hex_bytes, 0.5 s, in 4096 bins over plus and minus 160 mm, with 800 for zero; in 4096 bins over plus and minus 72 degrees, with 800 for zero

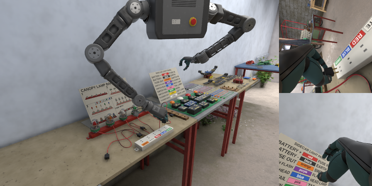R 376 262 1453, -27 82 51, -39 -58 72, 42, tips 15 18 124, 24 75 126, 6 75 125, -10 40 66. L 144 504 938, 41 75 52, -82 5 57, 10, tips 16 -29 124, 15 -64 125, 7 -45 62, -10 -43 55. Base. Camera 588, -1 32 95, 100 2 0

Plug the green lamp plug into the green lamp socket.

80080080080080080091080080080080080080080080080080080080086977C7DD8E46EE8CBFFF800800800800800800800800800800800800800800800
